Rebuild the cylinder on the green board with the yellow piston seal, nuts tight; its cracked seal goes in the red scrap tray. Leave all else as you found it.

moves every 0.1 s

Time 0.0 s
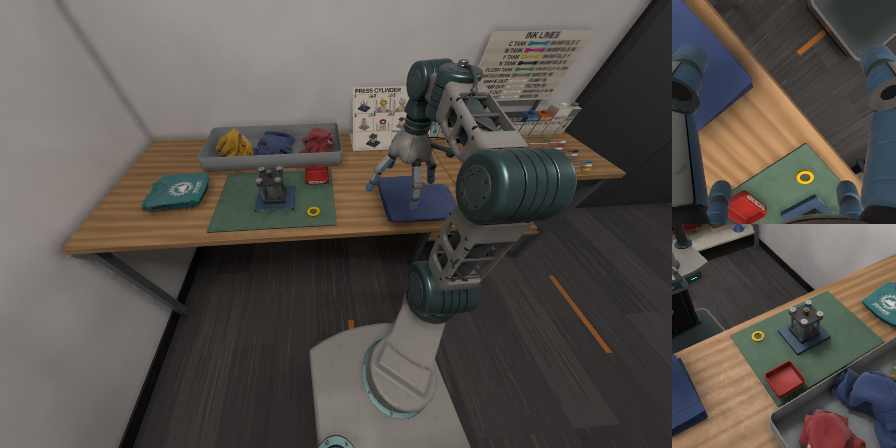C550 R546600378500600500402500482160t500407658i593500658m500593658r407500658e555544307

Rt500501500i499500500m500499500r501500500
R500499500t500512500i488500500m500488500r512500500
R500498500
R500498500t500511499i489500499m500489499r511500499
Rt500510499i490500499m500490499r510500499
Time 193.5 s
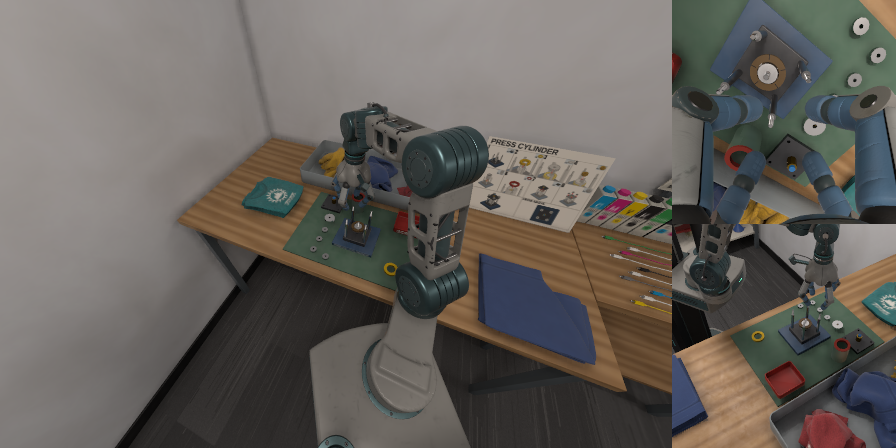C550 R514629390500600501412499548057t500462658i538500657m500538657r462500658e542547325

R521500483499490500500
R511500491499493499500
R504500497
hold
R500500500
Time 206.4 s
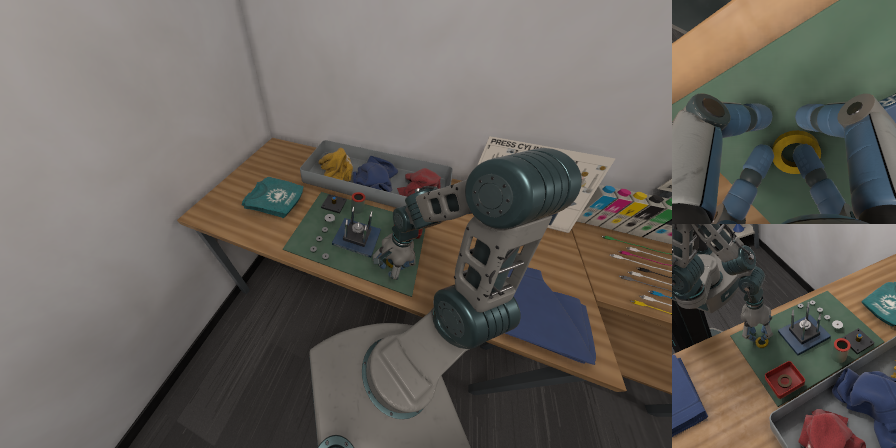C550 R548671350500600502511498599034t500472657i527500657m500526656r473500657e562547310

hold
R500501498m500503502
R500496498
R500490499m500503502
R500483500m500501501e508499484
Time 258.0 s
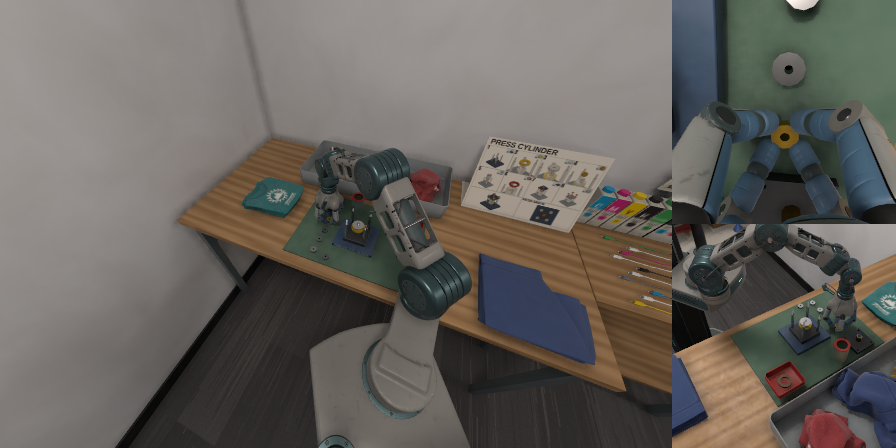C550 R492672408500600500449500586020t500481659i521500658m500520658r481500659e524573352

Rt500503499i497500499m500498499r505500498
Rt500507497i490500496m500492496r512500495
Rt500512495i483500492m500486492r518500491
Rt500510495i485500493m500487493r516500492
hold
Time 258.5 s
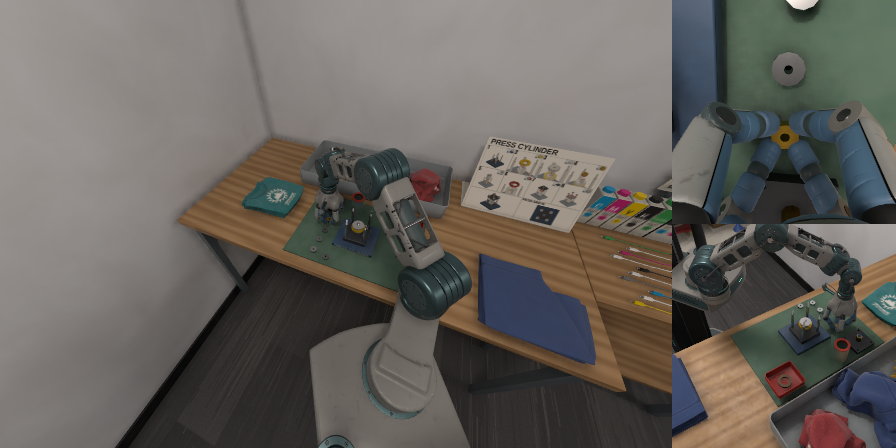C550 R492672408500600500449500586018t500482658i520500658m500519657r483500658e524573352

R500497500m500488494
R500492500
R500484500
R500475500
R501465499500501500500
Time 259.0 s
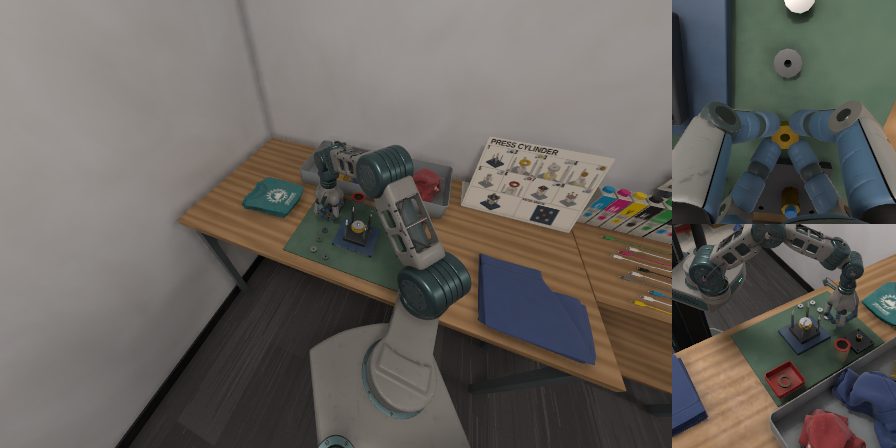C550 R492664407500600500449500586018t500482657i520500658m500519657r483500658e525570351

R503455498500503500500
R506450495500507500500
R510450492499511500500t500510495i484500492m500486493r517500492
R514452489499514500500t500511495i482500491m500484492r519500491
R517453488500515500500t500513494i480500490m500482491r520500489
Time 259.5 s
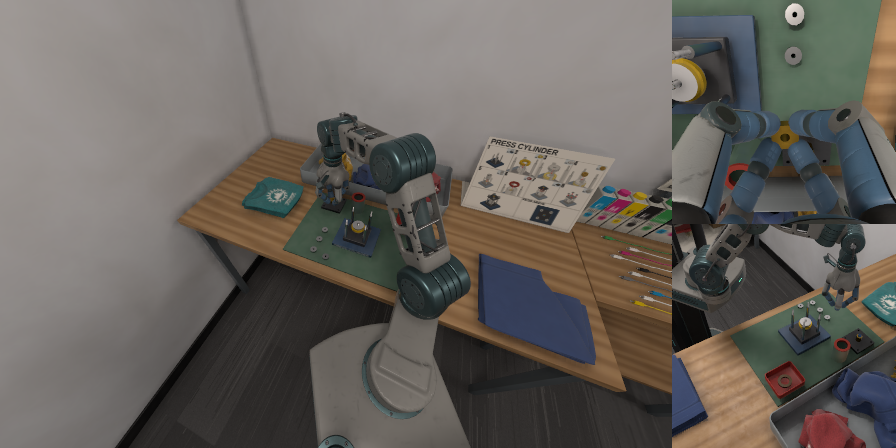C550 R497638404500600500465499594018t500482657i520500658m500519657r483500658e530560342

R523463482500515500500
R532480473499514500500
R537493470499514500500e531487471
R537498470499515500500
R532500474499515500500
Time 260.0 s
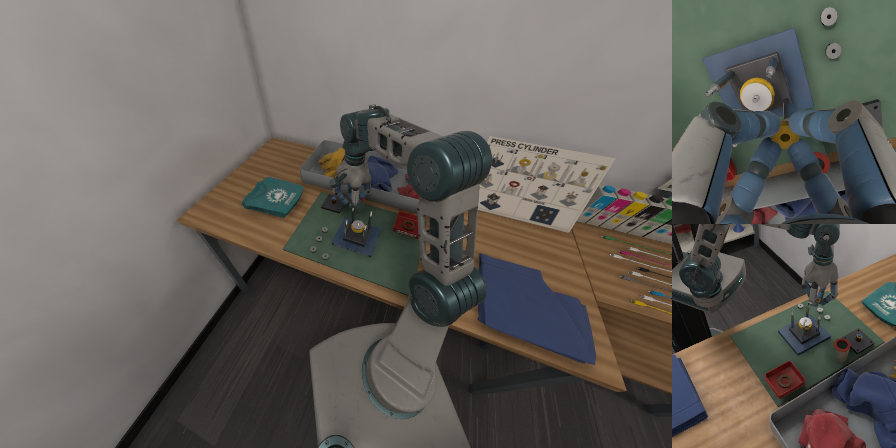C550 R514630390500600501492499600017t500482657i519500658m500518657r483500658e544551328

R524501480499515500500
R515501487499511499500
R507500494499505499500t500510495i483500491m500485492r517500491
Ri485499492m500487493r515499492
Rt500509496i486499493m500488494r515499493
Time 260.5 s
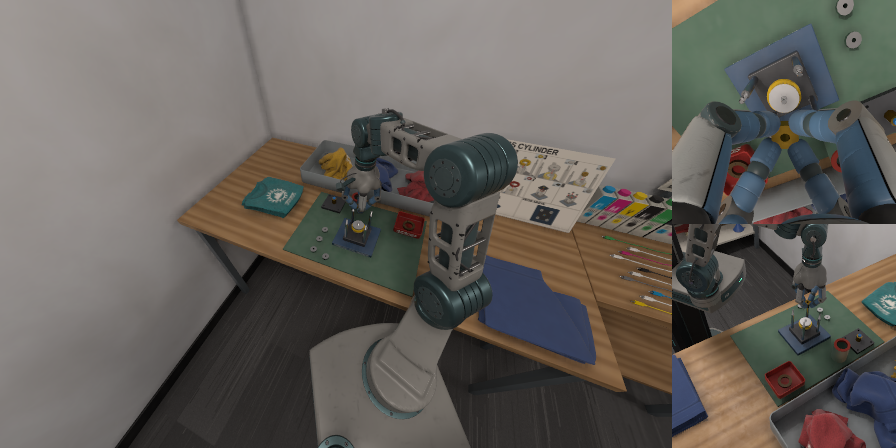C550 R519630385500600500505500600018t500482657i520500658m500519657r483500658e549548322

hold
R500502500
R501512500
R502523500
R501531500
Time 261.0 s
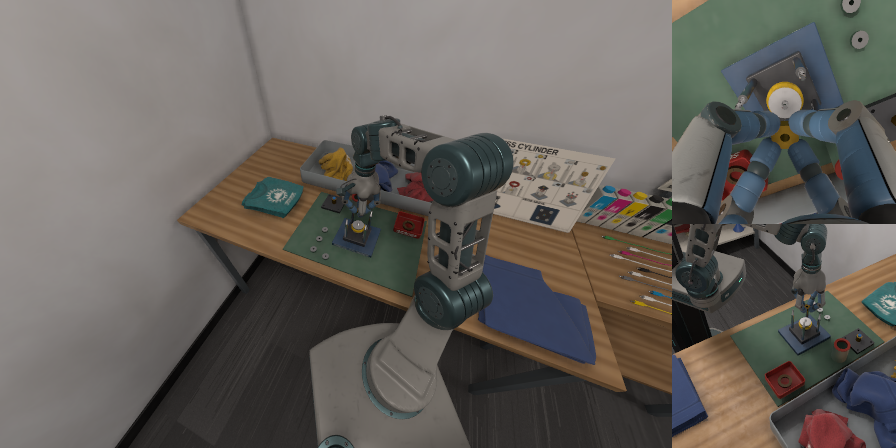C550 R520635385500600500505500600018t500482658i520500658m500519657r483500658e549549323

R500533500t500510495i484499492m500486493r517499491
R500527500t500511495i482499491m500484492r519499490
R501518500t500512494i480499490m500482491r521499489
R500510499i480499490r520499489
R500507500i480499490r520499489
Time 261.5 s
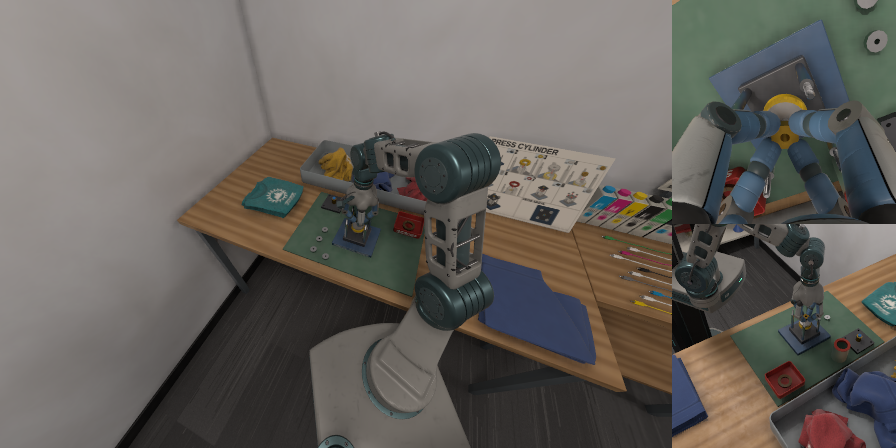C550 R520648385500600500504500600017t500482657i519500658m500518657r483500658e547551327

R500505500i481499490m500483491r520499489
R500505500
R500505500
R500504500
R500503500
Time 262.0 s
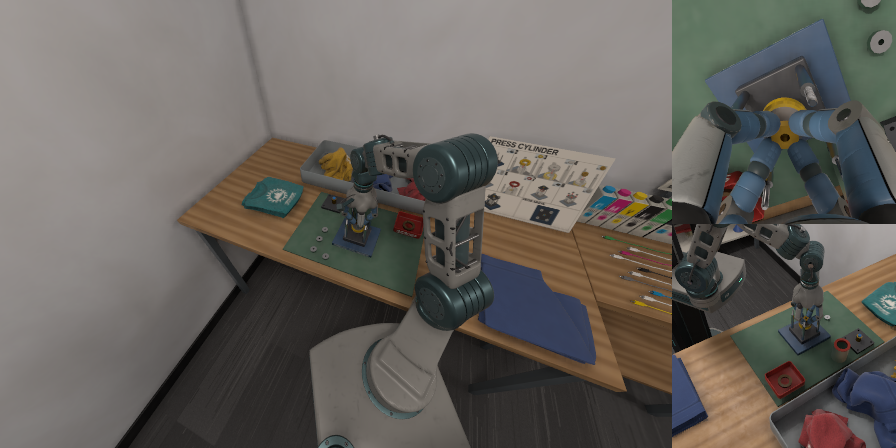C550 R520651385500600500504500600017t500482657i519500658m500518657r483500658e547552328

hold
R500500500
Rt500509496i486499493m500488494r515499492
Ri486499493r515499492
R500500500500511501500i486499493r515499492
R500500500500529500500i485499493r515499492
R500500499500542500500i485499493m500487494r516499492
